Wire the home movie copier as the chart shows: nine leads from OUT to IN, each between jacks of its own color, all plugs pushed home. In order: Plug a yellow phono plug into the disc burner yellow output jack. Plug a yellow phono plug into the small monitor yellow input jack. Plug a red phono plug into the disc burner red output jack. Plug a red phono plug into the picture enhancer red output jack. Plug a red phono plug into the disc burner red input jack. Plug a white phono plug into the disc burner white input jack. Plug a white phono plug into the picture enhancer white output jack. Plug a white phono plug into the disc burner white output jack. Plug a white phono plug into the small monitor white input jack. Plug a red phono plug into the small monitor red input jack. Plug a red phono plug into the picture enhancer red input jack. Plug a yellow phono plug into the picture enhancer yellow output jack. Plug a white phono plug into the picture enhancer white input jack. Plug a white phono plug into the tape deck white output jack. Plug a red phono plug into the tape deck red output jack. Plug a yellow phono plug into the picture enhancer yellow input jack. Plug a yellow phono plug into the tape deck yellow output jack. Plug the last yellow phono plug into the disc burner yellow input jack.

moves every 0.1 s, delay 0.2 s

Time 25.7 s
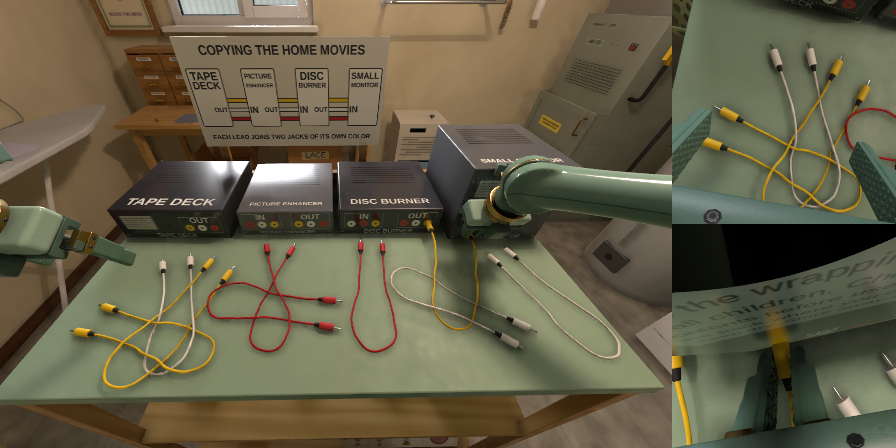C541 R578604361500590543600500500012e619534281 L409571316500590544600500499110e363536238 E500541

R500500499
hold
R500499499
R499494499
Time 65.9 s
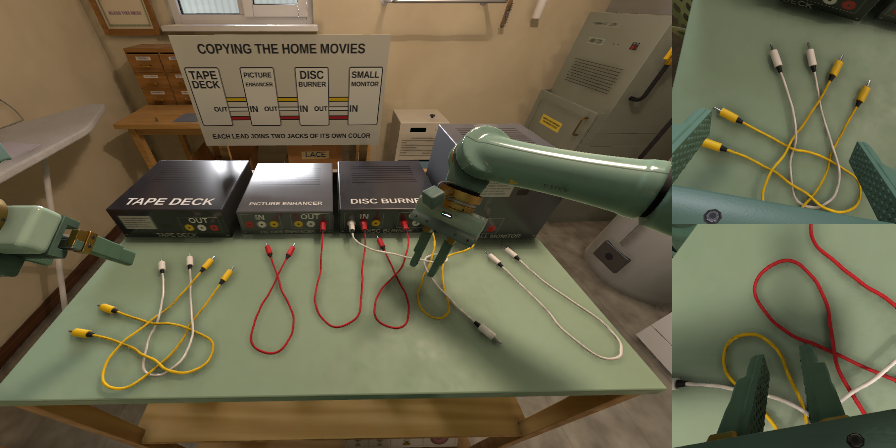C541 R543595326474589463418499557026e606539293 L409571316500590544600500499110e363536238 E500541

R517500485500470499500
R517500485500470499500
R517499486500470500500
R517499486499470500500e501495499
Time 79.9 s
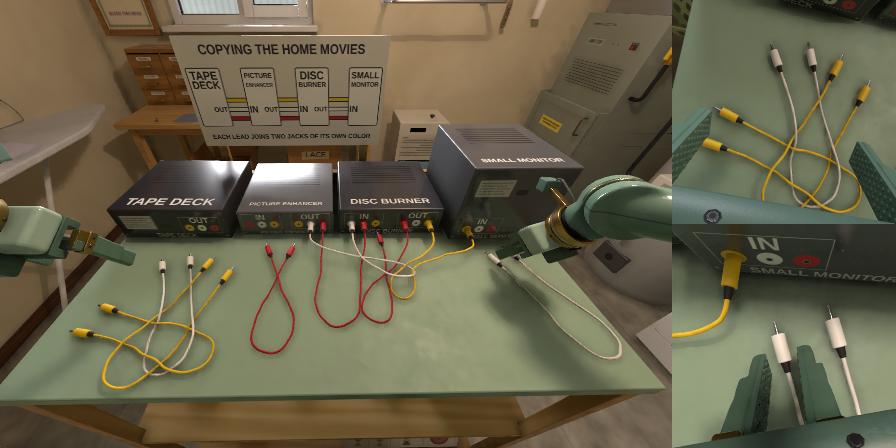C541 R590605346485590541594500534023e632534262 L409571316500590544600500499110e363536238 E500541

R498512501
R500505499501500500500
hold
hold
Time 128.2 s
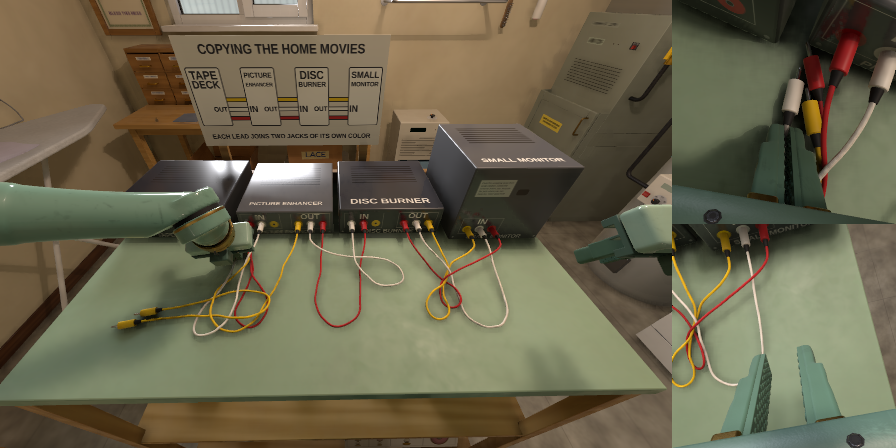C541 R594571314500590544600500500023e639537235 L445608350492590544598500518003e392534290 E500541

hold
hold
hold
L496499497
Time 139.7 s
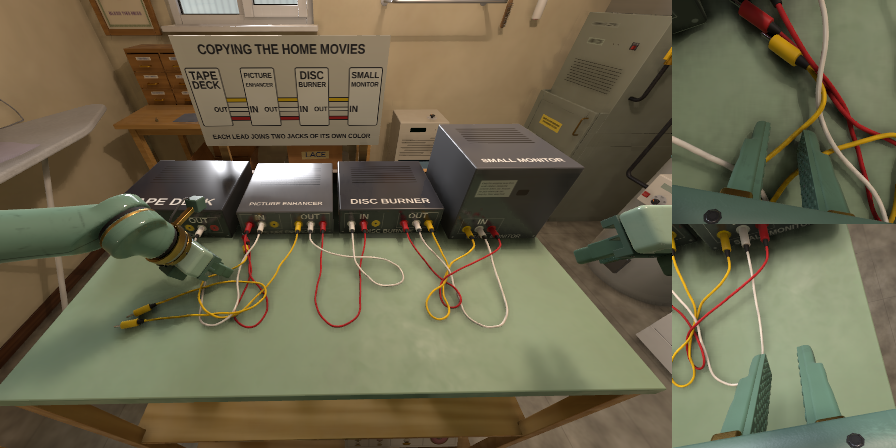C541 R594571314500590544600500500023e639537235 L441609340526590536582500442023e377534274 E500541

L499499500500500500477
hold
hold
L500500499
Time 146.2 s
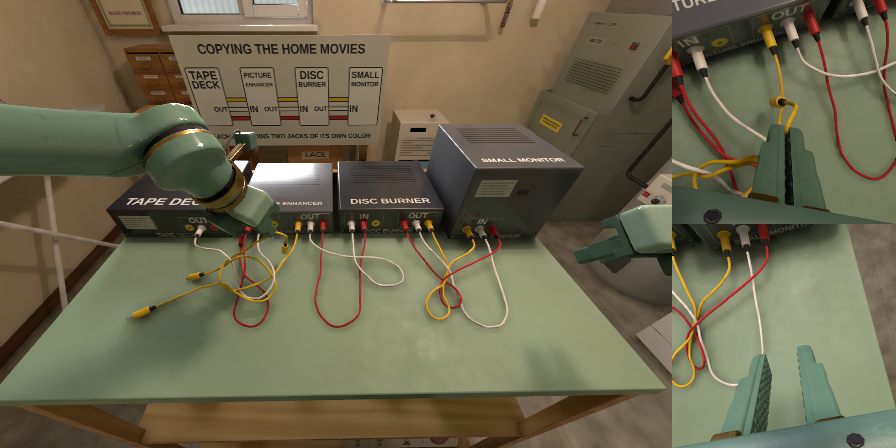C541 R594571314500590544600500500023e639537235 L474580337523590538585500448002e397516289 E500541

L511518480500502499500
L504519480
L498519480
L492519481
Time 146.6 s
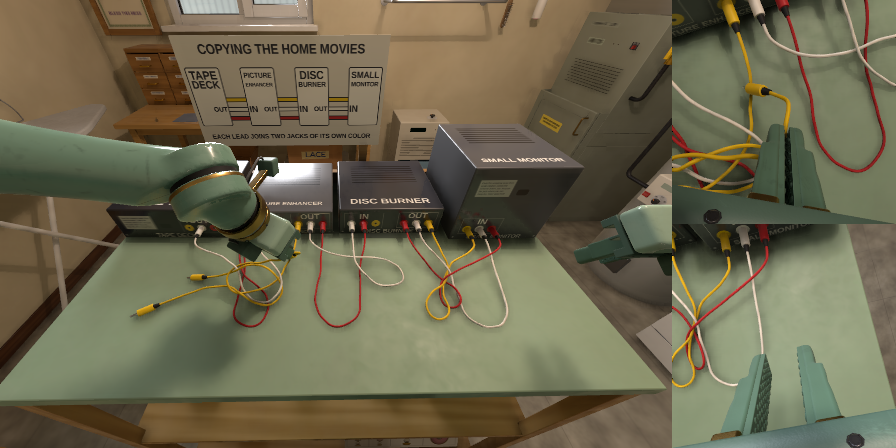C541 R594571314500590544600500500023e639537235 L480587329524590537584500445002e399519292 E500541

L488520481
L487520482
L487520481
L487519482
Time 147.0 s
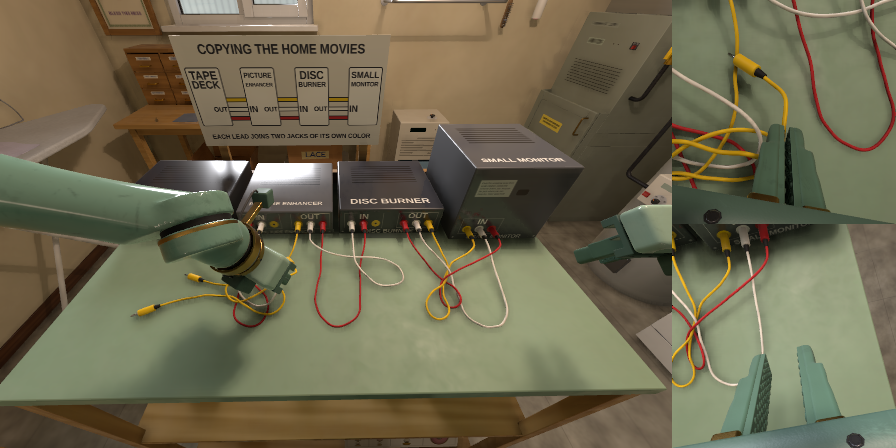C541 R594571314500590544600500500023e639537235 L476597321525589537584499445002e395523290 E500541

L487519482
L487517484500500501500
L489515485
L492510489
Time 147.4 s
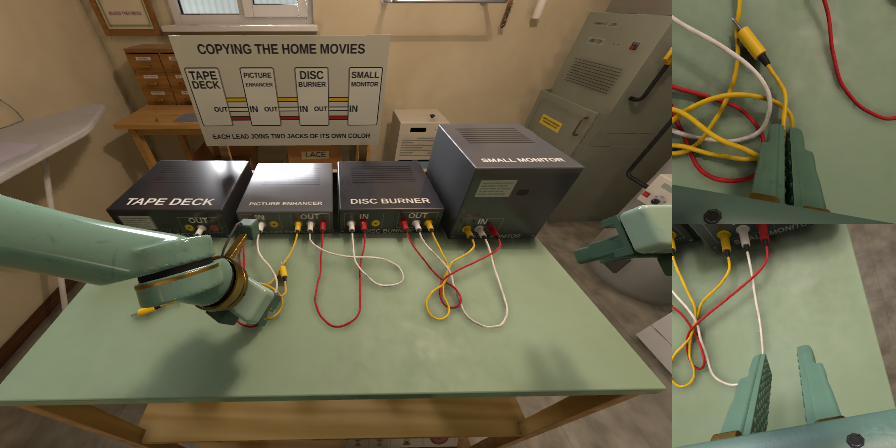C541 R594571314500590544600500500023e639537235 L471604314525589537584500445002e390528288 E500541

L495506493
hold
L499501499500500500520
hold
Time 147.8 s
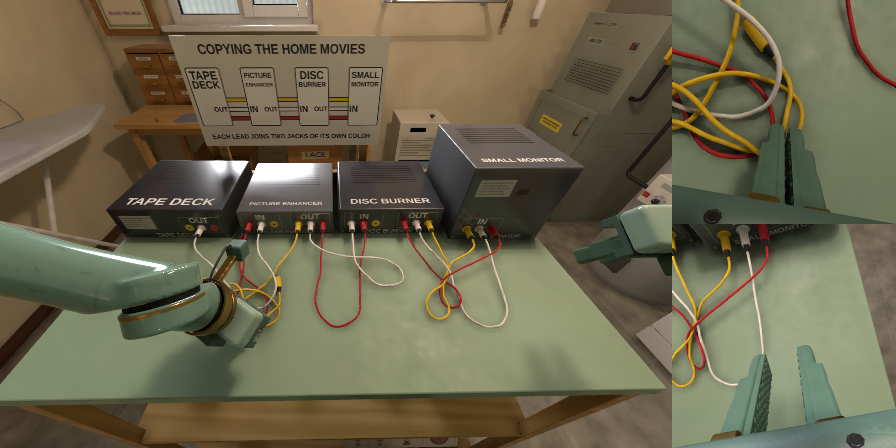C541 R594571314500590544600500500023e639537235 L468608311524590537584500445002e388530286 E500541

hold
hold
L500499499
L500494499
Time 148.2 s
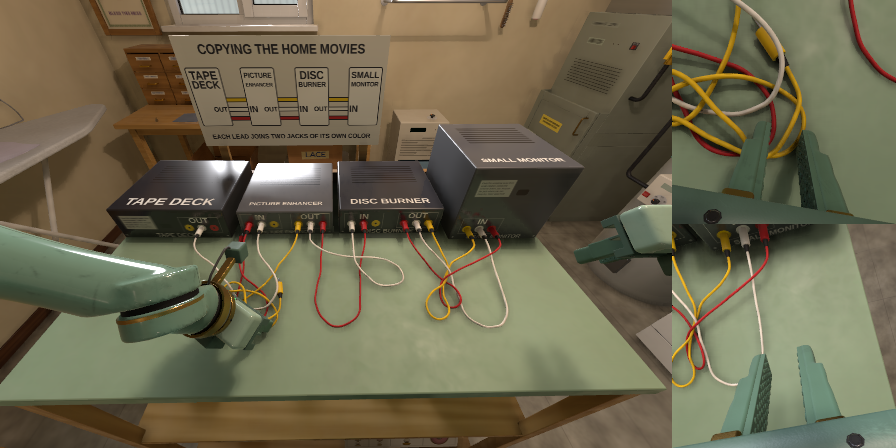C541 R594571314500590544600500500023e639537235 L468608311524590537584500445022e388530286 E500541

L500488500
L499480502
L497474505500498500504
L494473513500495500500
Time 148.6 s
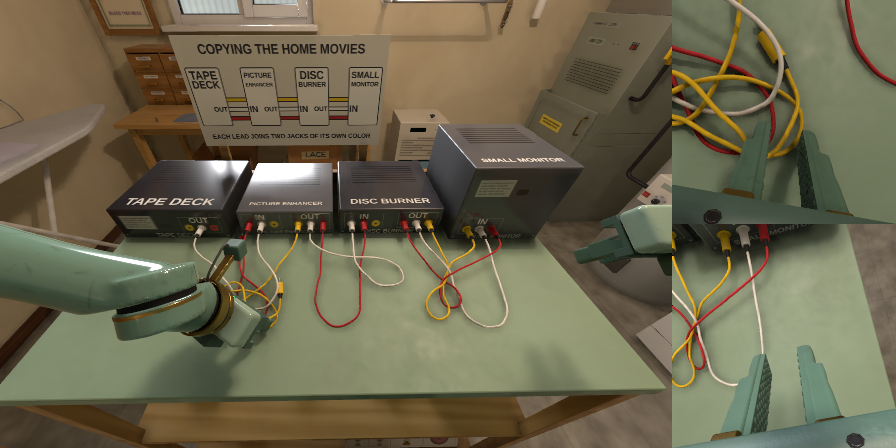C541 R594571314500590544600500500023e639537235 L468605311524590537584500445022e387528285 E500541

L489476522500492500500e497484492
L483483532500488500500
L479489537500484500500
L476495540500481500500
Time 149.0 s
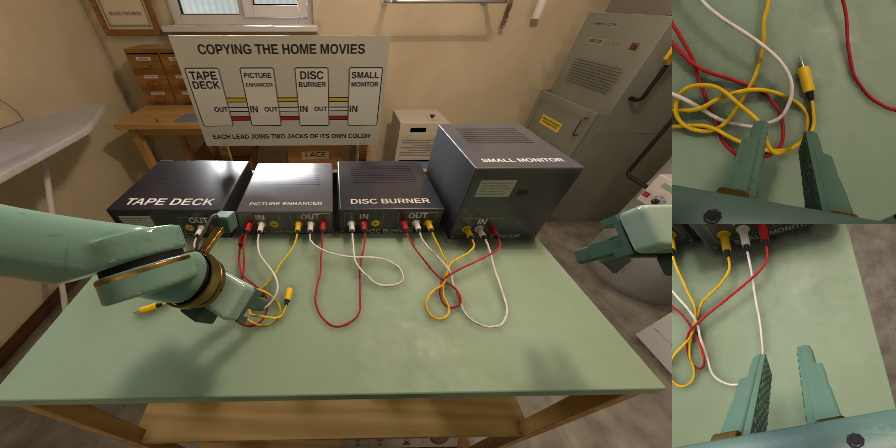C541 R594571314500590544600500500023e639537235 L465594318521590539588500452026e386522282 E500541

L474498541500479500500
L473501539500478501500
L473502539501478501500
L476502538501480501500
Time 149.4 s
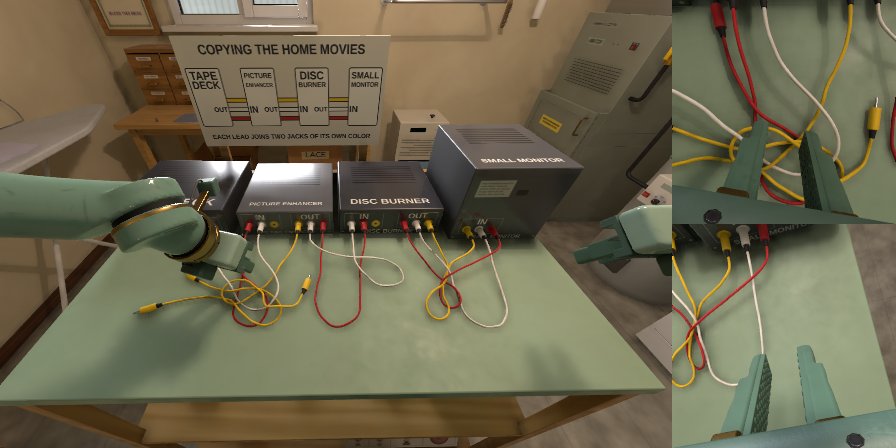C541 R594571314500590544600500500023e639537235 L454593334510590543598499479026e386522283 E500541

L479503537501483500500
L485505533501489500500
L491507528501494500500
L496506521
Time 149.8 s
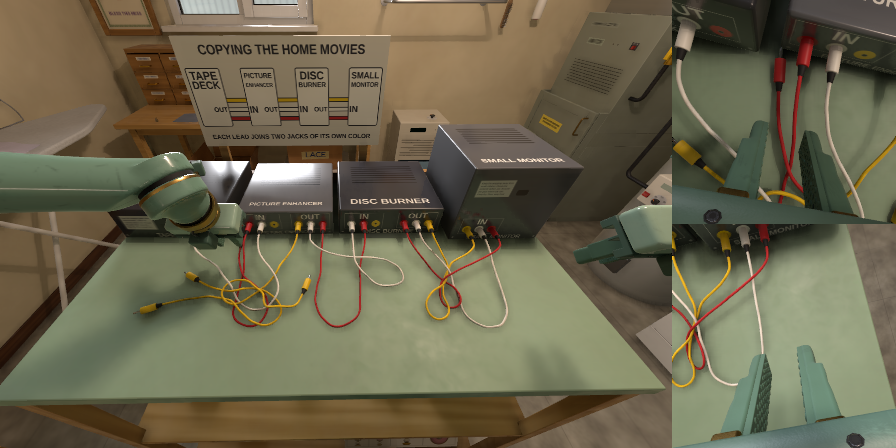C541 R594571314500590544600500500023e639537235 L444594352497590544600500507026e390524286 E500541

L499504514
L500502506
hold
hold
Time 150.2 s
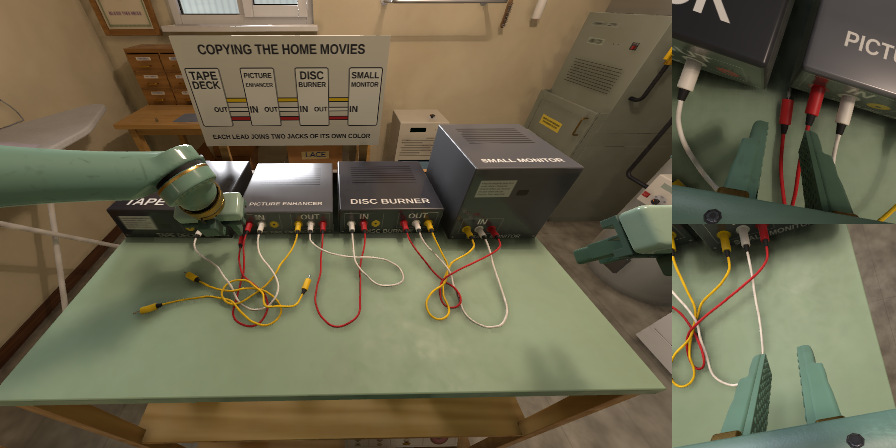C541 R594571314500590544600500500023e639537235 L443596358497590544600500508026e393525289 E500541

L497504498504506500494
L496510498507511500500
L496518498506511500500
L499522499504508500500
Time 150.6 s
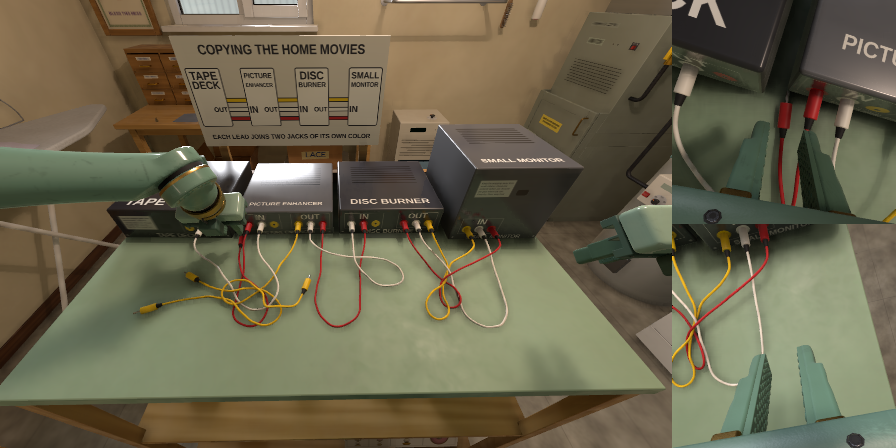C541 R594571314500590544600500500023e639537235 L442598358499588547600500503020e389527287 E500541

L504521502
L508517505501501500500
L504513506
L498510506
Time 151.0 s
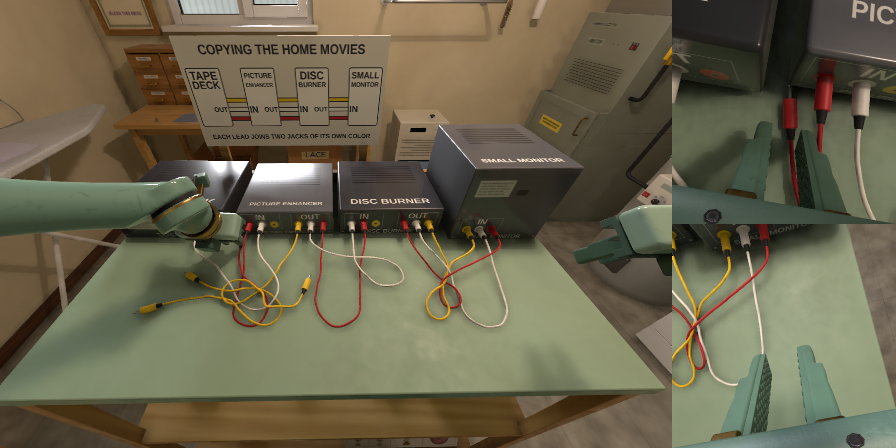C541 R594571314500590544600500500023e639537235 L443606359503586552600500494020e390532288 E500541

L494507507
L494503507
L495500505
L498499501
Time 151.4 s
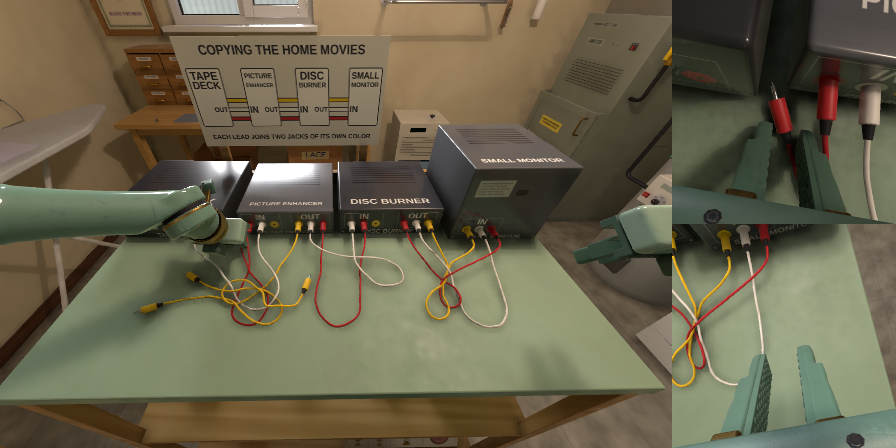C541 R594571314500590544600500500023e639537235 L442610362503585552600500494020e390534288 E500541

hold
L500499499500500500480
hold
hold
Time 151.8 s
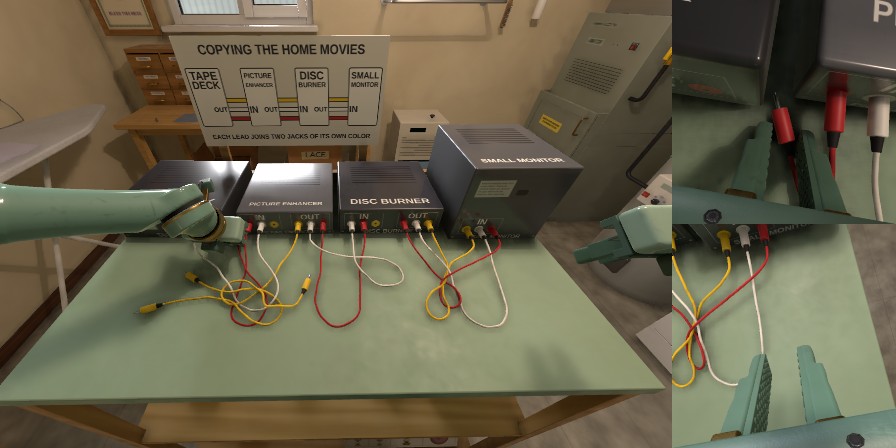C541 R594571314500590544600500500023e639537235 L441610362503585552600500494020e390534289 E500541

L500503501500500500500
hold
hold
hold
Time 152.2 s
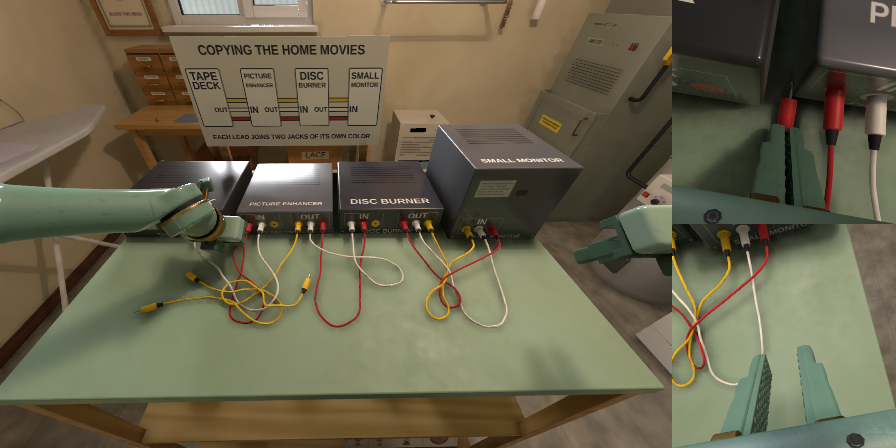C541 R594571314500590545600500500023e639537235 L441609362503585552600500494002e390534289 E500541

L499502497
L499502492499499500500
L498503485497497500500
L496503481496494501500
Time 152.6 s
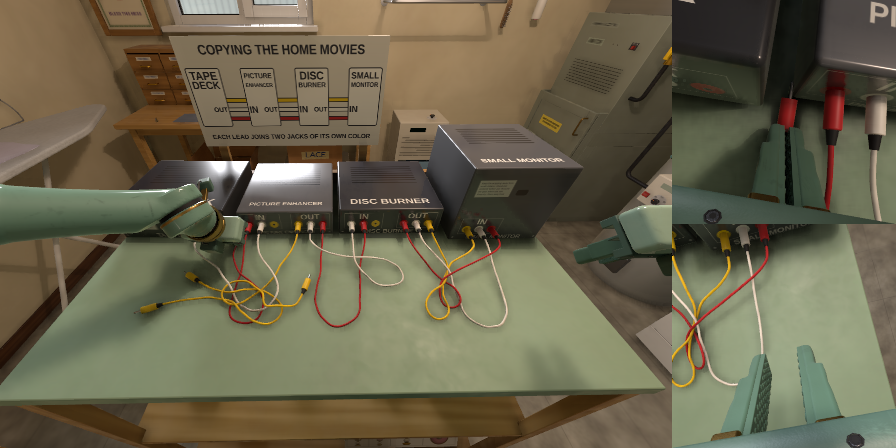C541 R594571314500590544600500500023e639537235 L441609361503585553600500494002e389534288 E500541

L494503483497488501500
L492503487498482500500
L491503490498478500500
L491503492498477500500
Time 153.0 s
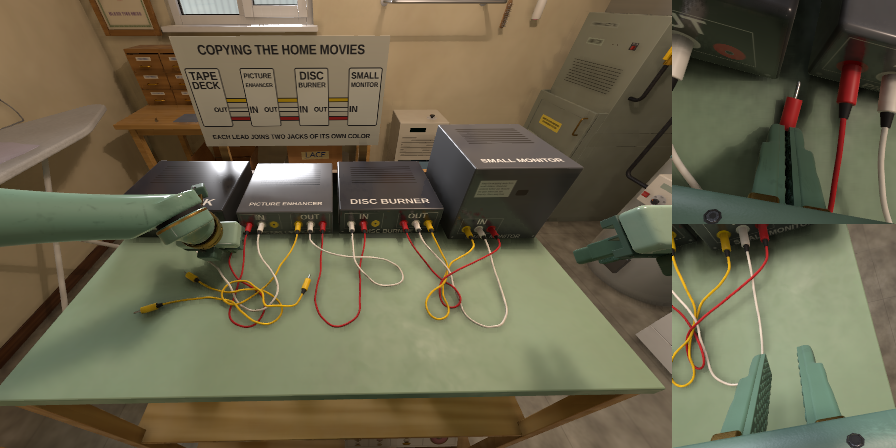C541 R594571314500590544600500500023e639537235 L439609355495586551600500510002e389533287 E500541

L492504495499481501500
L494504496499487501500
L496504496498493501500
L497504497498497500520
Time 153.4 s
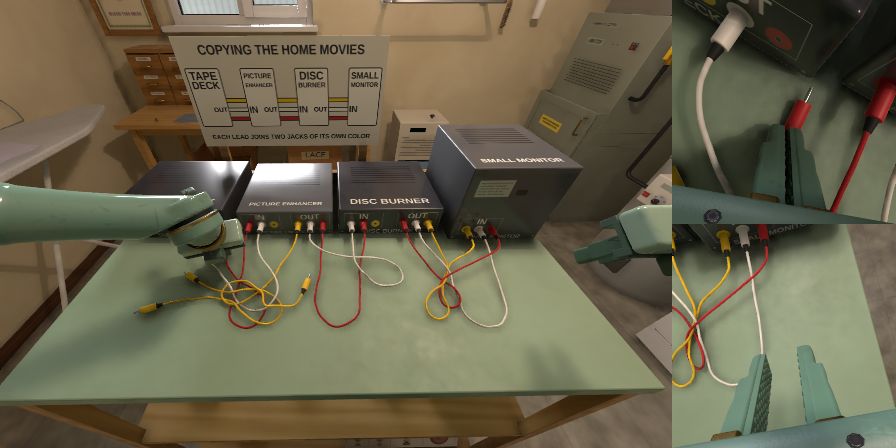C541 R594571314500590544600500500023e639537235 L437609354483586548594499535002e391533290 E500541

hold
hold
hold
L501498499500500501504
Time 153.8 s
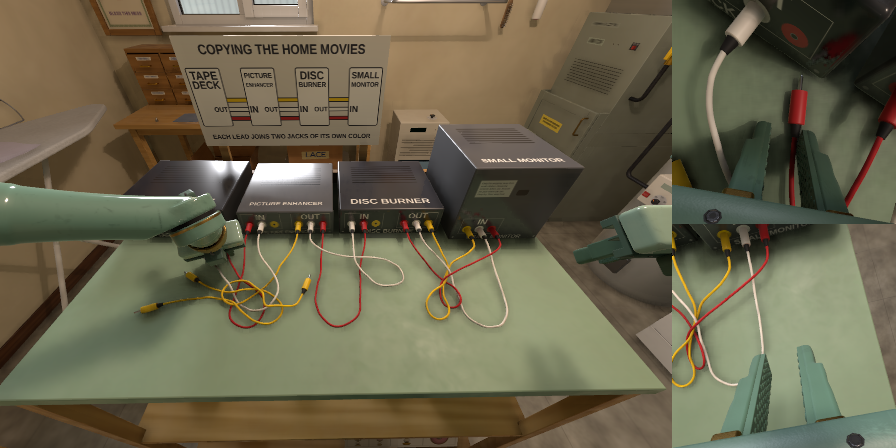C541 R594571314500590544600500500023e639537235 L436610353482587546593500537022e392533290 E500541

L500494499
L500488498500500500500
L501479498
L501472497
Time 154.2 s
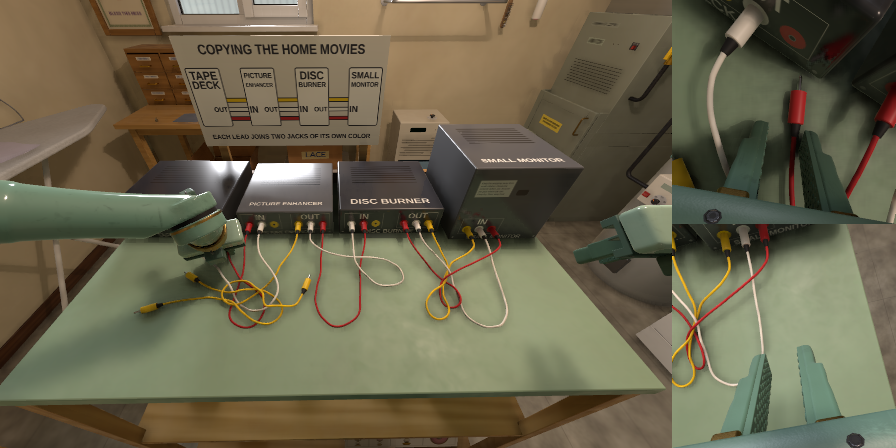C541 R594571314500590544600500500023e639537235 L436608353481587546593500537026e392532289 E500541

L501475498
L500483498
L500492499
hold
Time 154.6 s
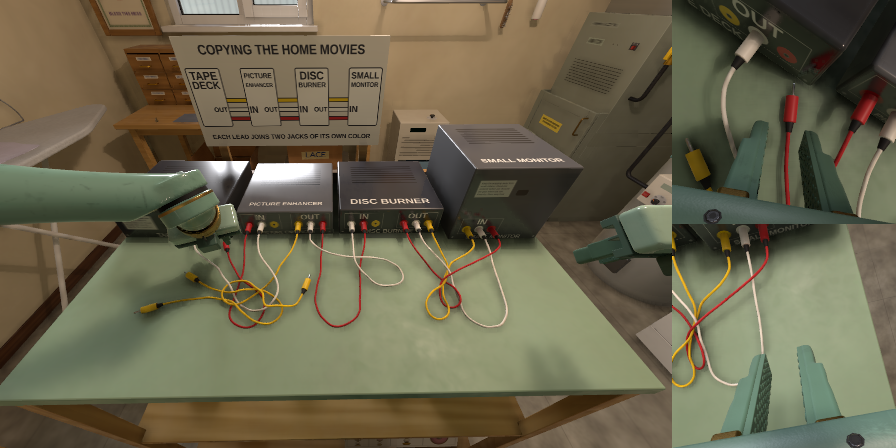C541 R594571314500590544600500500023e639537235 L437598352481587546593500537026e391527288 E500541

hold
hold
L499503506498497499496
L498507512496494498500
L498515515496493498500
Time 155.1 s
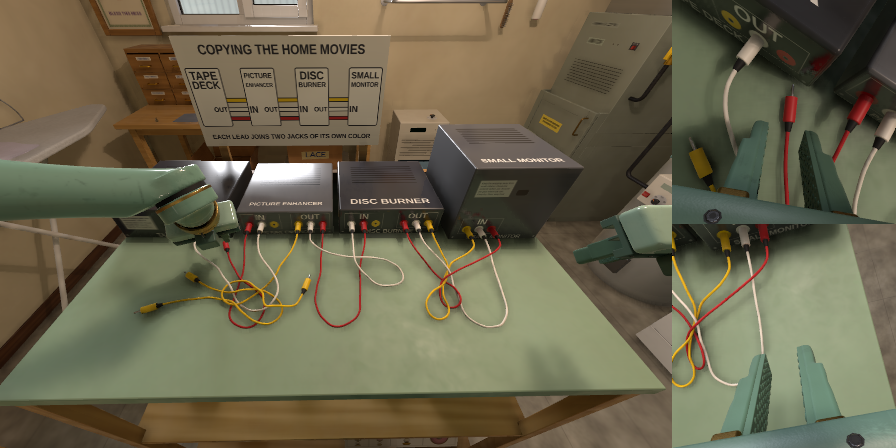C541 R594571314500590544600500500023e639537235 L437598352481587546593500537025e391527288 E500541

L498520515497494499500
L498521510
L499518504
L500514500
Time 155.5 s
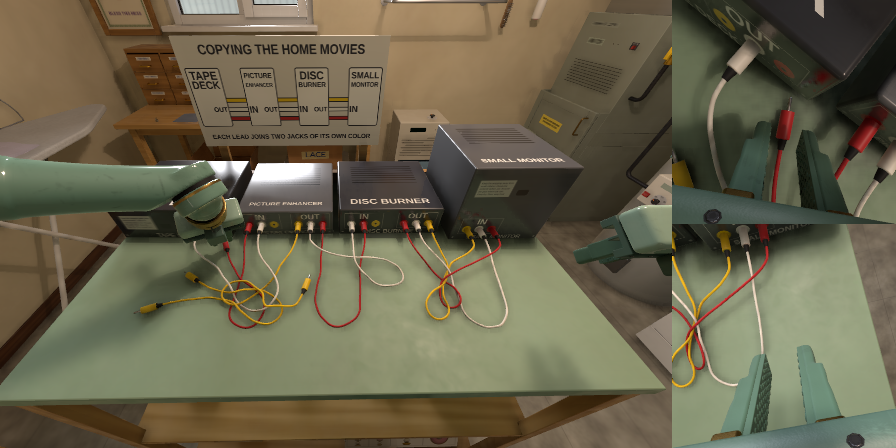C541 R594571314500590544600500500023e639537235 L436604358479590539589501546022e396531292 E500541

L500509500
hold
L500501500500500500478
hold
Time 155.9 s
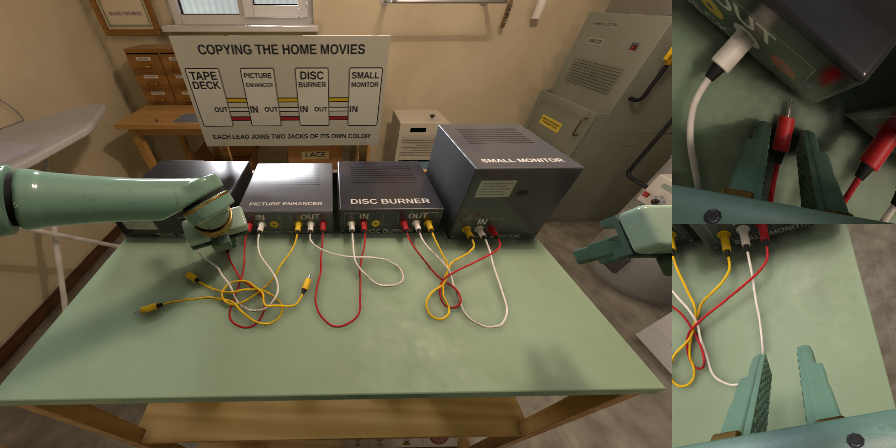C541 R594571314500590544600500500023e639537235 L436610359479590539589501546022e396533293 E500541

hold
L500499499
L500498499
L499494499
L499489499
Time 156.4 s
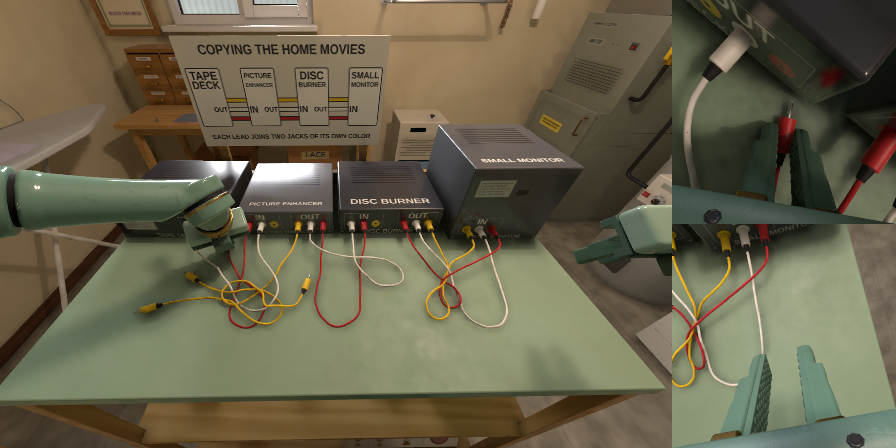C541 R594571314500590544600500500023e639537235 L436610359479590539589501546012e396533293 E500541

L498480499500503500500
L496472499500506500500
L492472498500513500500
L489479498500519500500
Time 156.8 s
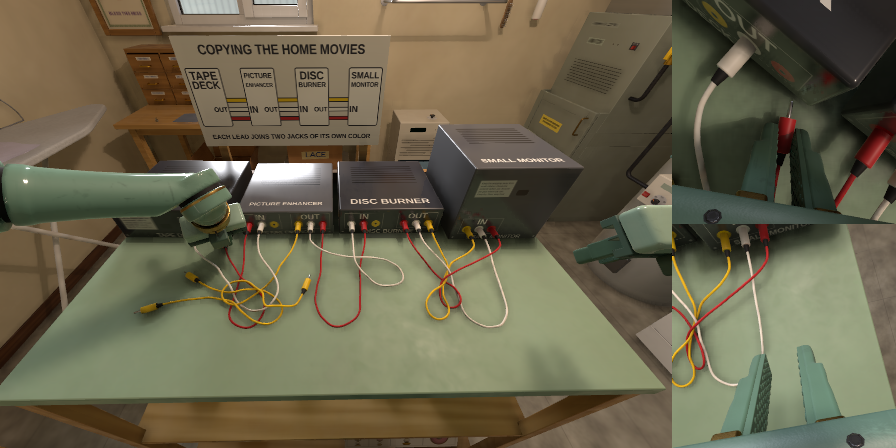C541 R594571314500590544600500500023e639537235 L435604359480590540590501543012e394529291 E500541

L488491498501521499500
L488500498501521499500
L490509498500518500500
L492513499500513500500
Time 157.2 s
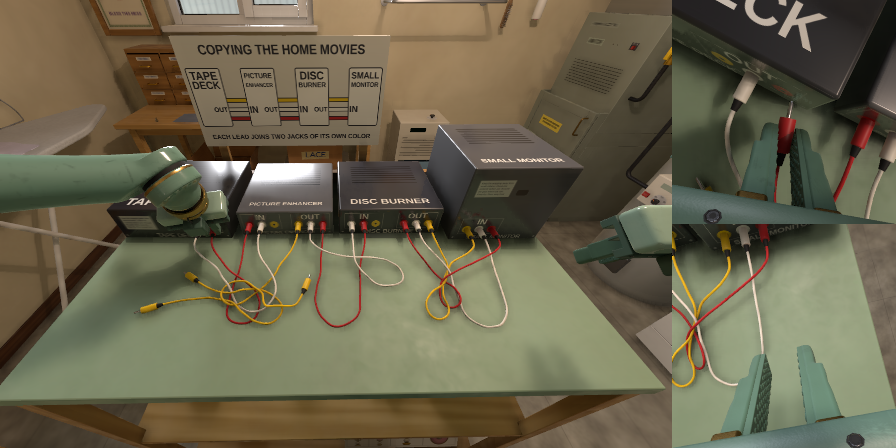C541 R594571314500590544600500500023e639537235 L431597358492589544598500518012e385528283 E500541

L495512499501508500500
L496508499501505500500
L498504499
hold
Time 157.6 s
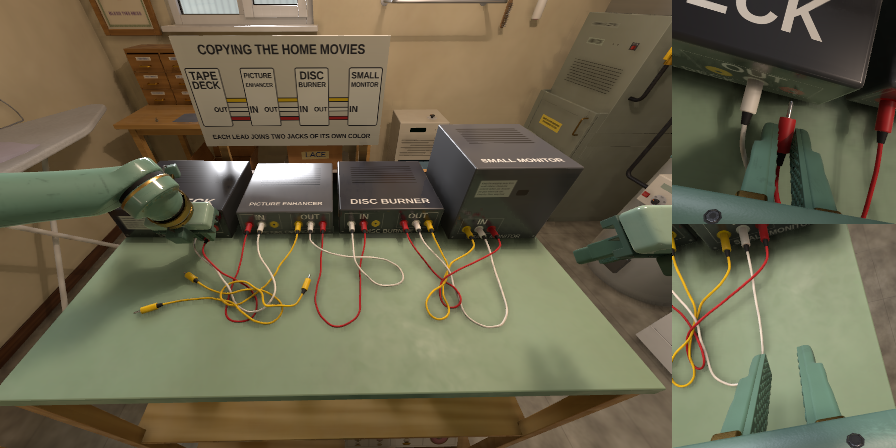C541 R594571314500590544600500500023e639537235 L428602358499589546600500501012e382531281 E500541

L500500500
hold
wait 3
L500499501499500500500
L501500503498500500500
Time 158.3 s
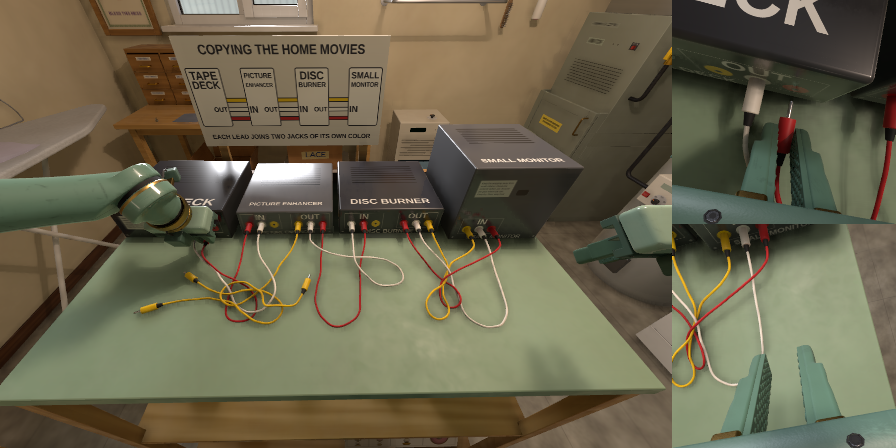C541 R594571314500590544600500500023e639537235 L427603358500589546600501500012e382532281 E500541

L501500504
L501500504
L500500505
L499500505
